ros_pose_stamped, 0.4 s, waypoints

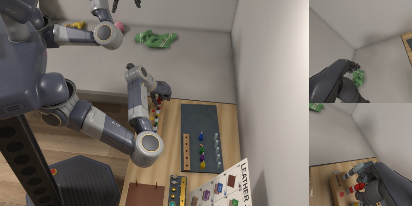R 486 -83 112, 0 0 -100, 99 15 0, 10, tips 10 29 125, 21 64 126, 6 45 70, -10 42 62, -22 41 56. L 478 263 381, 0 0 -100, -100 0 0, 96, tips 15 12 123, 21 -106 124, 4 -106 125, -13 -107 122, -28 -104 102. Base. Camera 97 -908 1041, 28 63 -72, 91 -40 0
right_pose: {position: {x: 0.4861, y: -0.0834, z: 0.1117}, orientation: {x: 0.652, y: 0.758, z: 0.002, w: 0.001}}
right_gripper: {position: 0.0104}
right_thumb: {thumb_x: 0.0096, thumb_y: 0.0291, thumb_z: 0.1247}
right_index: {index_x: 0.0212, index_y: 0.0641, index_z: 0.1258}
right_middle: {middle_x: 0.0063, middle_y: 0.0449, middle_z: 0.0699}
right_ring: {ring_x: -0.0099, ring_y: 0.0416, ring_z: 0.0622}
right_little: {little_x: -0.0218, little_y: 0.0409, little_z: 0.0559}
left_pose: {position: {x: 0.4776, y: 0.2628, z: 0.3814}, orientation: {x: 0.707, y: -0.707, z: 0.000, w: 0.000}}
left_gripper: {position: 0.0960}
left_thumb: {thumb_x: 0.0151, thumb_y: 0.0120, thumb_z: 0.1231}
left_index: {index_x: 0.0211, index_y: -0.1057, index_z: 0.1242}
left_middle: {middle_x: 0.0040, middle_y: -0.1062, middle_z: 0.1253}
left_ring: {ring_x: -0.0125, ring_y: -0.1069, ring_z: 0.1215}
left_little: {little_x: -0.0281, little_y: -0.1044, little_z: 0.1022}
base: {forward: 0.0000, left: 0.0000, turn_left: 0.000}

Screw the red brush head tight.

right_pose: {position: {x: 0.4862, y: -0.0836, z: 0.1117}, orientation: {x: 0.649, y: 0.761, z: 0.001, w: -0.002}}
right_gripper: {position: 0.0000}
right_thumb: {thumb_x: 0.0103, thumb_y: 0.0452, thumb_z: 0.1236}
right_index: {index_x: 0.0231, index_y: 0.0485, index_z: 0.1226}
right_middle: {middle_x: 0.0062, middle_y: 0.0448, middle_z: 0.0699}
right_ring: {ring_x: -0.0100, ring_y: 0.0416, ring_z: 0.0624}
right_little: {little_x: -0.0211, little_y: 0.0410, little_z: 0.0549}
left_pose: {position: {x: 0.4775, y: 0.2627, z: 0.3815}, orientation: {x: 0.707, y: -0.707, z: -0.001, w: 0.000}}
base: {forward: 0.0004, left: -0.0001, turn_left: 0.000}
